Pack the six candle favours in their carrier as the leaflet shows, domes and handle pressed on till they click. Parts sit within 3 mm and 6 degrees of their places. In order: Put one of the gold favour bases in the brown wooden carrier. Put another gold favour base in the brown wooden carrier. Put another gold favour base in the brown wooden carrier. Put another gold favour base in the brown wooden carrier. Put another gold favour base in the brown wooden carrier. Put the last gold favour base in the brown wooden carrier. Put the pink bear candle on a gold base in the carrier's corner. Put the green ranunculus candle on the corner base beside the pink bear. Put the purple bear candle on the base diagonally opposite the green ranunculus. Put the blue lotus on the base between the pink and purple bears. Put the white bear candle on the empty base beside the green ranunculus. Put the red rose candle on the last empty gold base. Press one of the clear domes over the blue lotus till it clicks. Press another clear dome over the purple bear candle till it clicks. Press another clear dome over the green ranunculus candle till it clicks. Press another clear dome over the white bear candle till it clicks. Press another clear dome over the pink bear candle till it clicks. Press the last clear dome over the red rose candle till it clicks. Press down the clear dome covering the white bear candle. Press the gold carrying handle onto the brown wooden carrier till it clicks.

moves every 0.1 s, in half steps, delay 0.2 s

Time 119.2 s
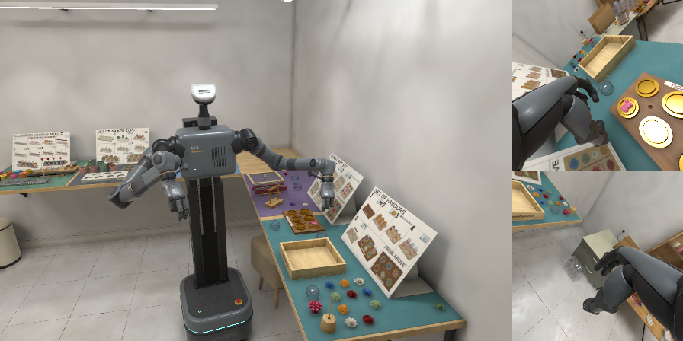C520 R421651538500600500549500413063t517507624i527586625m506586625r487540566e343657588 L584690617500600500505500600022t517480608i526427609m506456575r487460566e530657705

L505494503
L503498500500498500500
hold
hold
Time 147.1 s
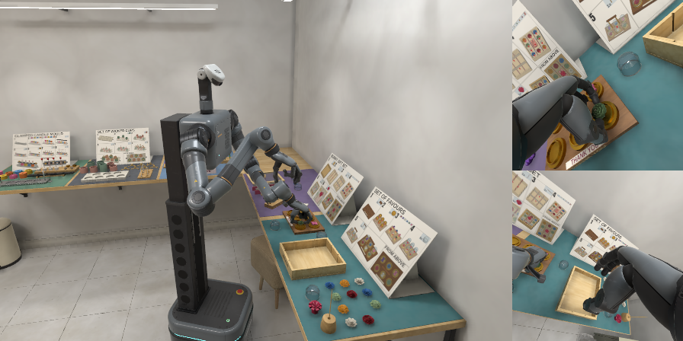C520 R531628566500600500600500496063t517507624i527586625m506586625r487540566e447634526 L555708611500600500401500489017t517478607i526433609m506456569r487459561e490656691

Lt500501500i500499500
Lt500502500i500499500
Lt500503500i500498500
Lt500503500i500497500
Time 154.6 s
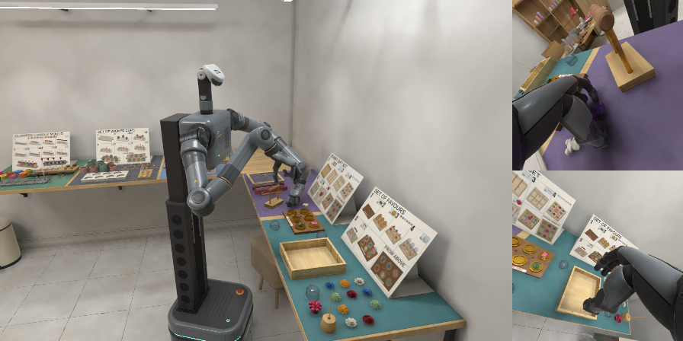C520 R531628566500600500600500496063t517507624i527586625m506586625r487540566e447634526 L552717680500600500553500585025t517483607i527425609m506456575r487460567e510615736

hold
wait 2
L500500500t500494500i499506500
Lt500488500i499512500
Li499512500
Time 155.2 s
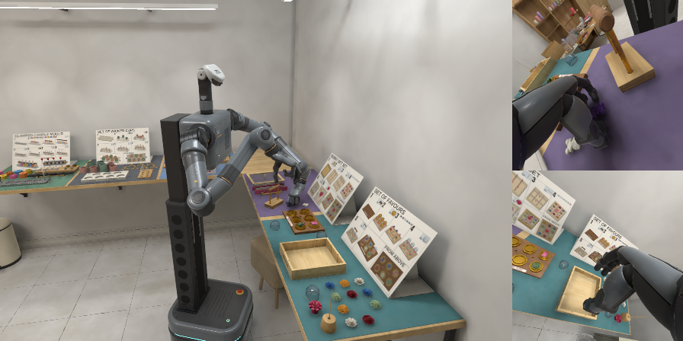C520 R531628566500600500600500496063t517507624i527586625m506586625r487540566e447634526 L552717680500600500553500585025t517483607i527425609m506456575r487460567e510615736

Lt500492500i499510500
Lt500496500
Lt501507500i500501499
Lt501505499i500502498m500500498r500500498
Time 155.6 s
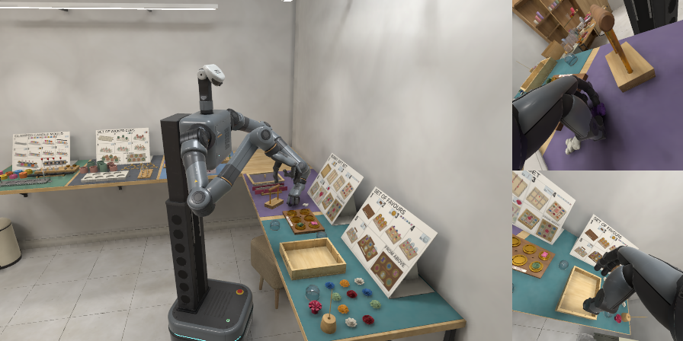C520 R531628566500600500600500496063t517507624i527586625m506586625r487540566e447634526 L552717680500600500553500585008t517472608i525437609m506456575r487460567e510615736

Lt501503499i500502498m500500497r500500497
Lt500497499i499505499
Lm500500497r500500497
Lm500500497r500500497
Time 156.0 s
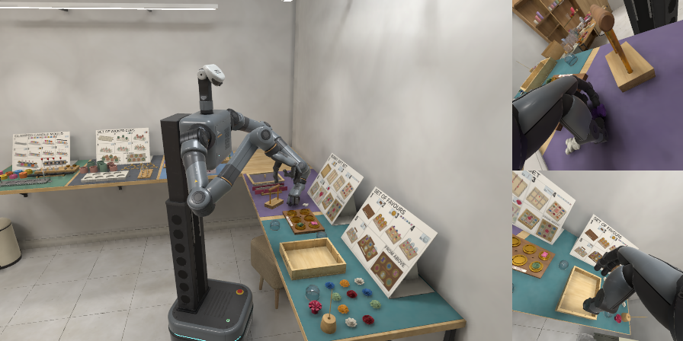C520 R531628566500600500600500496063t517507624i527586625m506586625r487540566e447634526 L553717680500600500553500585012t518476607i525439608m506456572r487460564e510615736

Lt500497499i499504499m500500497
Lm500500497r500500497
Lm500500497
Lm500500497r500499498
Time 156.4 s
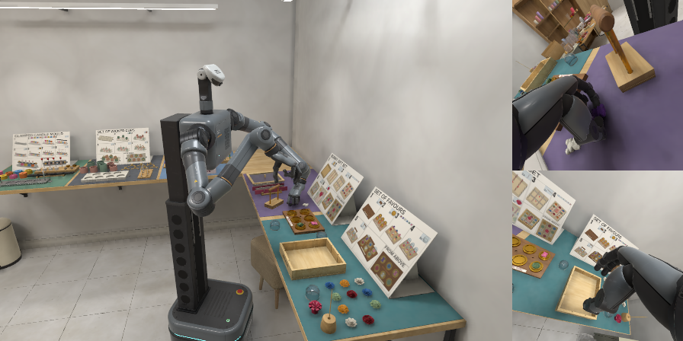C520 R531628566500600500600500496063t517507624i527586625m506586625r487540566e447634526 L552717680500600500553500585009t517474607i525441609m506456569r487460561e510615736

L500494500500498500500
L499482499500494500500
L502474493500486500500t501499499m500499499r500499499
L508470485500478500500
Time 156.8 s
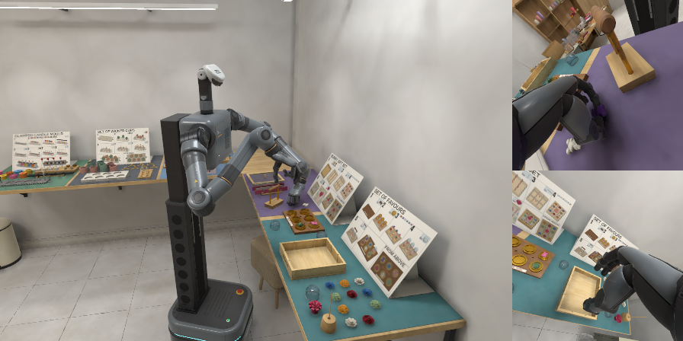C520 R531628566500600500600500496063t517507624i527586625m506586625r487540566e447634526 L552716680500600500552500586009t517473607i525440609m506456566r487459559e510615737

L511470477500472500500
L516472470500468500500
L518478463500466500500
L519482461500464500500
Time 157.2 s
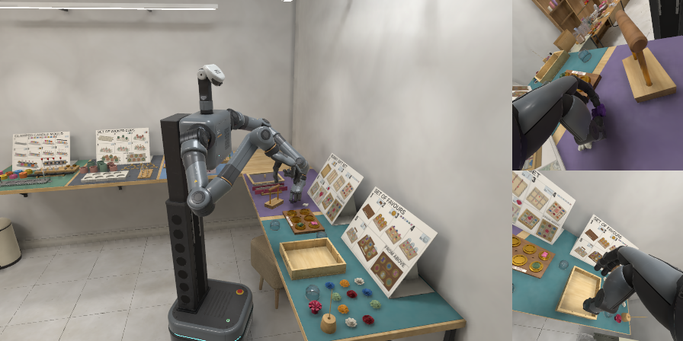C520 R531628566500600500600500496063t517507624i527586625m506586625r487540566e447634526 L554710676500600501535499594009t517473607i525440609m506455565r487458558e508611740

L518486460500464500500
L518488460499466499500e512486495
L519490459499466499500e510490494
L519490459499466499500e510492494
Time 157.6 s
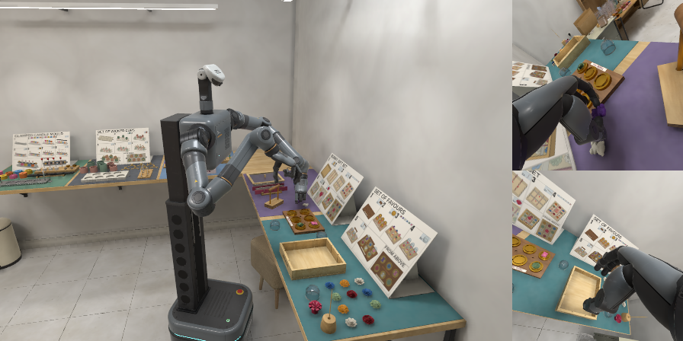C520 R531628566500600500600500496063t517507624i527586625m506586625r487540566e447634526 L558706667499600501509499600009t517473607i525440609m506455565r487458558e509609740

L518494457500466500500e512496489
L521494457500464500500
L518496460499466499500
L518498463499468499500
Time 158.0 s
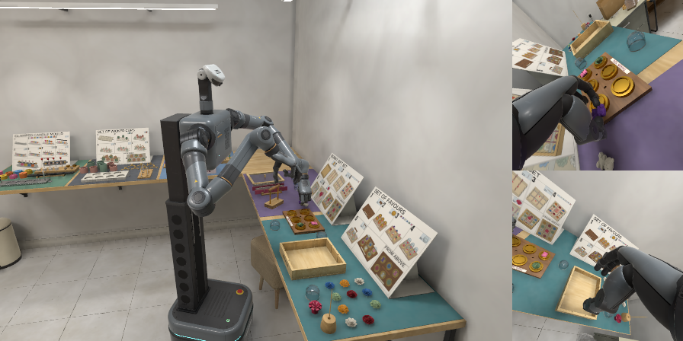C520 R531628566500600500600500496063t517507624i527586625m506586625r487540566e447635526 L563705658499600501483499599009t518473607i525440609m506455565r487458558e512607738

L512502468499474499500
L510504478500480497500
L506504486500486500500i499505497
L504502496500494500500
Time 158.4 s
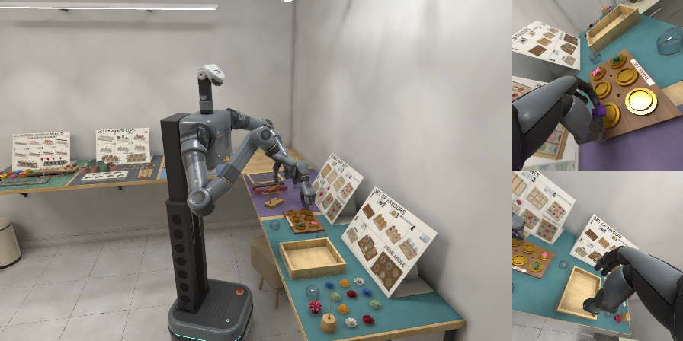C520 R531628566500600500600500496063t517507624i527586625m506586625r487540566e447634526 L566704651500600500463500593009t518473607i525440609m506455565r487458558e513611736

hold
hold
hold
L497508500500504500500
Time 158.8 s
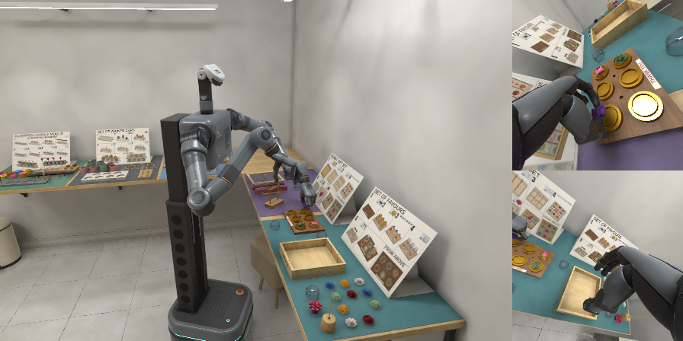C520 R531628566500600500600500496063t517507624i527586625m506586625r487540566e447634526 L567705649500600500459500591009t517474607i525441608m506455565r487458558e512614735

L496514498500508500500
L497518500500510500500
L499520501500510500500
L497518500
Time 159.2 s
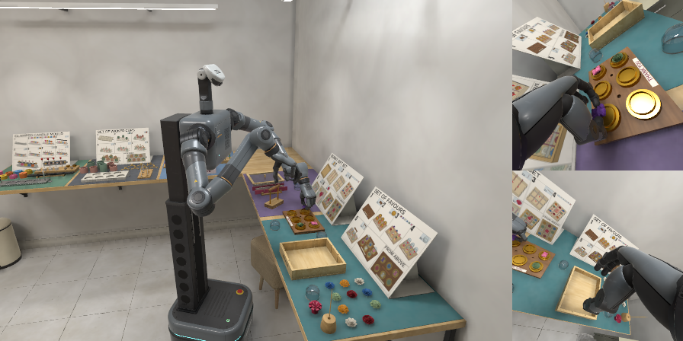C520 R531628566500600500600500496063t517507624i527586625m506586625r487540566e447634526 L567707649500600500462500593009t517474607i525441608m506455565r487458558e512614734

L499512499t500499500i500504499
Li500501500
Lt500501500i500499500
Lt500502499
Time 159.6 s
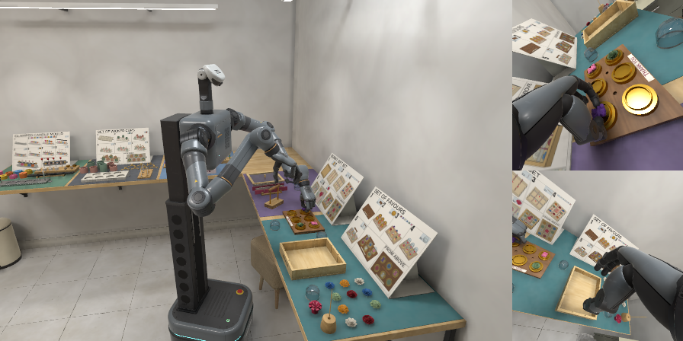C520 R531628566500600500600500496063t517507624i527586625m506586625r487540566e447634526 L566710649500600500466500594009t517474608i525440609m506455565r487458558e513614733

Lt500503499i500498499
Lt500503500i500498499
Lt500504500i500496500
Lt500501500i500494500m500501503r500501503
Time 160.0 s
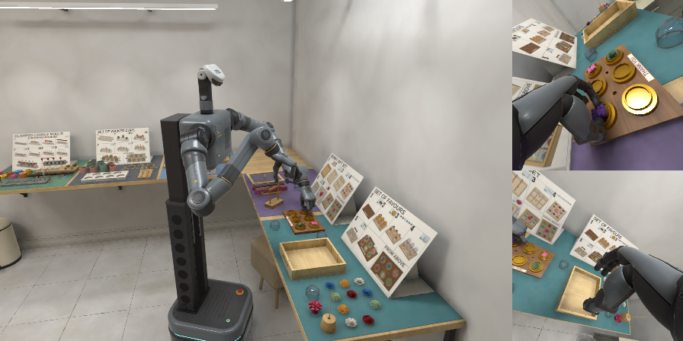C520 R531628566500600500600500496063t517507624i527586625m506586625r487540566e447634526 L566710649500600500466500594013t517476607i525439608m506455565r487458558e513615733

Lt500499500m500500506r500501505
Lt500497500i500497500m500500506r500501506
Lm500500506r500501505
Lm500501504
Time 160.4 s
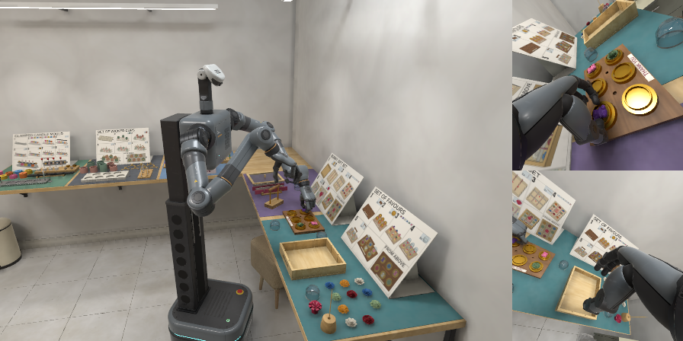C520 R531628566500600500600500496063t517507624i527586625m506586625r487540566e447634526 L566710649500600500466500594017t517478607i526433608m506456569r487459562e513615733

Lm500501503r500500502
L500498500m500500502
L501486501r500500501
L501474507
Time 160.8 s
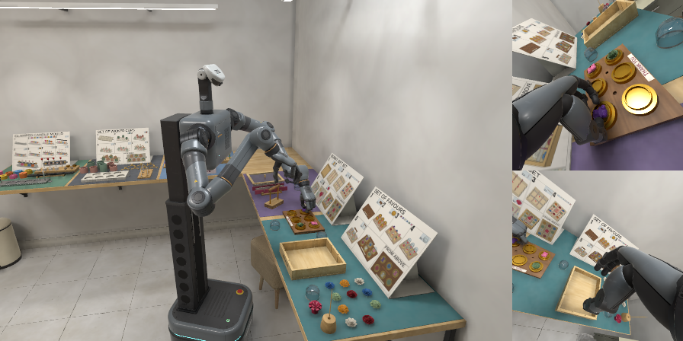C520 R531628566500600500600500496063t517507624i527586625m506586625r487540566e447634526 L566710649500600500466500594015t517476607i526432608m506457574r487460566e513615733

L499468535499496499500
L499470568499492499500t500503500i500496500e479456543
L499476589500490500500t500507501i501493501
L503482596500488500500t500506500
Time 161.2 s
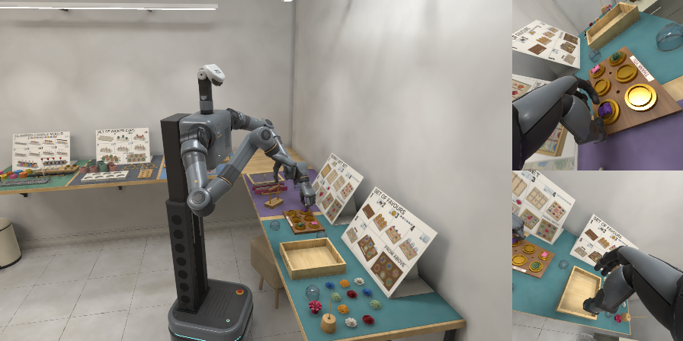C520 R531628566500600500600500496063t517507624i527586625m506586625r487540566e447634526 L566705655501600500463500593015t517476607i526432608m506456575r487460566e512611736

L500488599499488501500t500504500
L500488599499490501500
L500490599501490501500
L501490601501488501500
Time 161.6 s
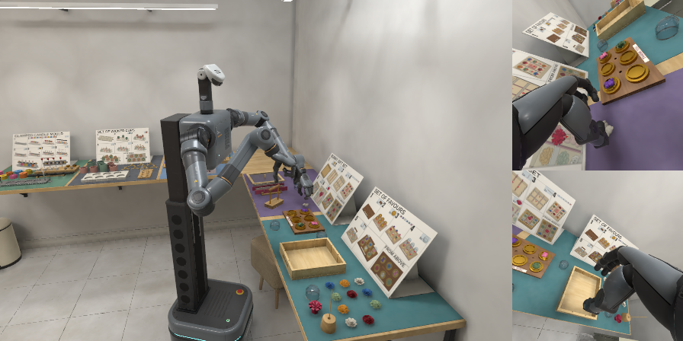C520 R531628566500600500600500496063t517507624i527586625m506586625r487540566e447634526 L566701676501600499455501590025t517482608i526426609m506456575r487460566e505600746

L501492601500488500500
L501494601500488500500
L501494601501488501500
L501496601501488501500
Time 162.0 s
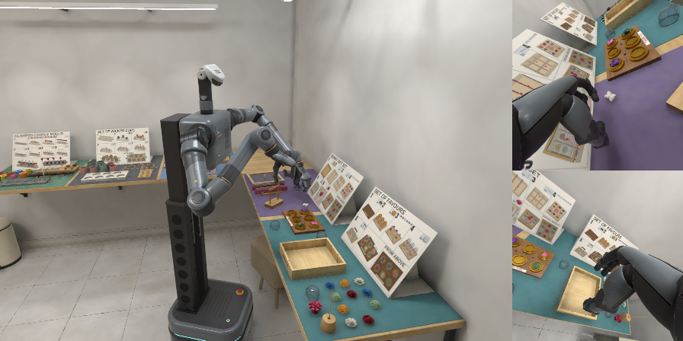C520 R531628566500600500600500496063t517507624i527586625m506586625r487540566e447634526 L567699698501600499448501585025t517482608i526426609m506456575r487460566e498593751

L501498601500490500500
L501500601500490500500e481494512
L501500601500488500500e485496508
L501502601500488500500e486504505
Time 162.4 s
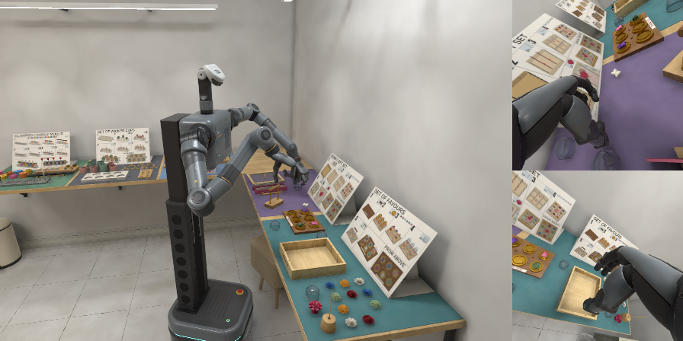C520 R531628566500600500600500496063t517507624i527586625m506586625r487540566e447634526 L567699720501600500440501580025t517482608i526426609m506456575r487460566e492590755

L501508601500488503500e490514504
L501512598500488503500e496524501
L500518591500490500500e494530500
L499522584500490500500e492544500
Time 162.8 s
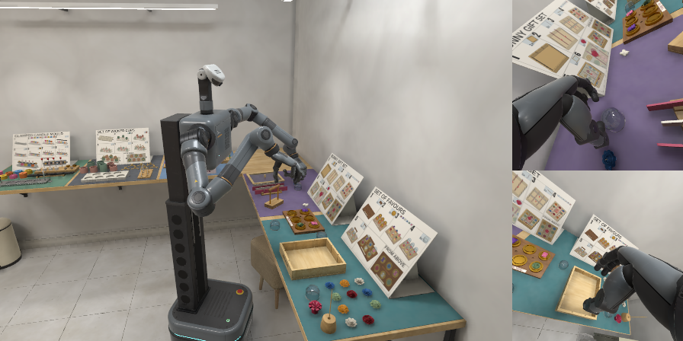C520 R531628566500600500600500496063t517507624i527586625m506586625r487540566e447634526 L567700742500600500433500574025t517482608i526426609m506456575r487460566e489591756

L498528561500492500500e490550498
L498532537500494500500
L499520517503496500500
hold
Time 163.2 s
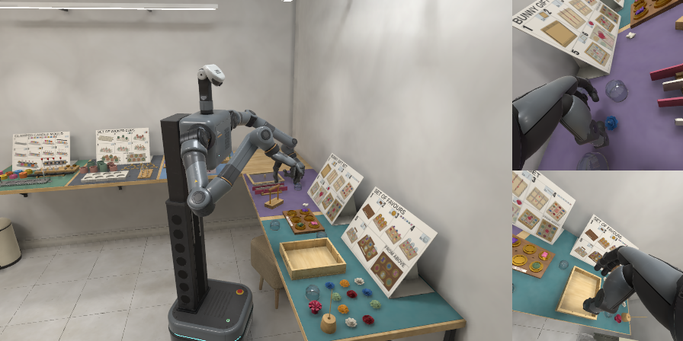C520 R531628566500600500600500496063t517507624i527586625m506586625r487540566e447635526 L567705757500600499429501570025t517482608i526426609m506456575r487460566e487600756

hold
hold
L499506501497500497500
L498514504495500494500
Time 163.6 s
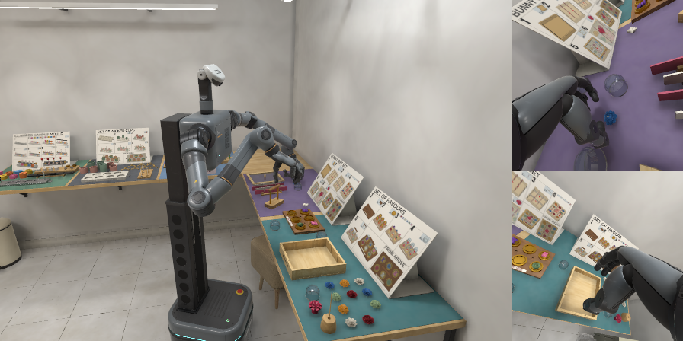C520 R531628566500600500600500496063t517507624i527586625m506586625r487540566e447635526 L567707759500600500428500569025t517482608i526426609m506456575r487460566e487603756

L496524504496500496500e490534495
L496530501
L497534500500498500500
L500530500
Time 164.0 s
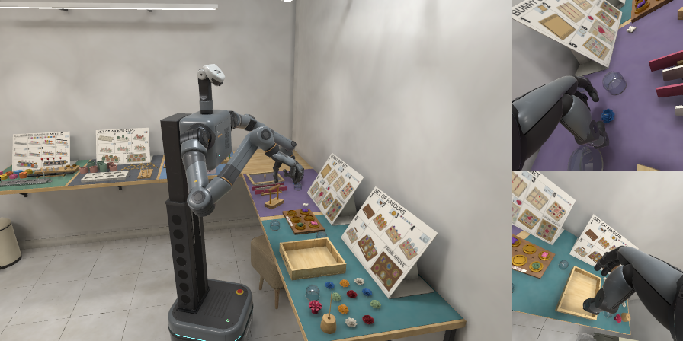C520 R531628566500600500600500496063t517507624i527586625m506586625r487540566e447634526 L567711759503600497428504569025t517482608i526426609m506456575r487460566e486607755

L500520500
hold
hold
hold
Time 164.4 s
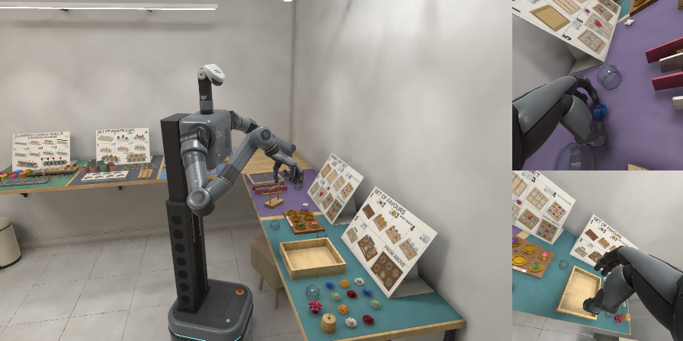C520 R531628566500600500600500496063t517507624i527586625m506586625r487540566e447634526 L567716759503600497428504569025t517482608i526426609m506456575r487460566e487613753

hold
L500504500
L500510500
L500512500
L500510500
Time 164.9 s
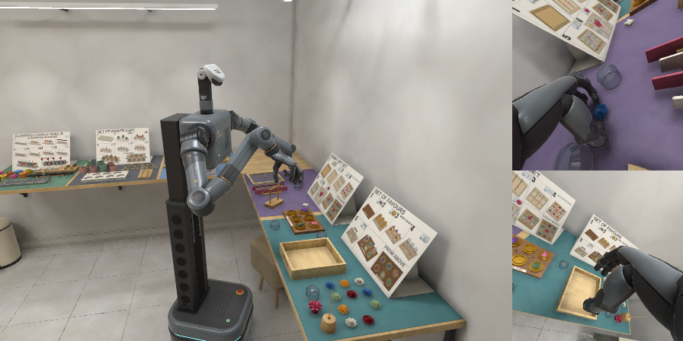C520 R531628566500600500600500496063t517507624i527586625m506586625r487540566e447634526 L567716759503600498427504569025t517482608i526426609m506456575r487460566e487613753

L500510500
L499498499
hold
L501500501
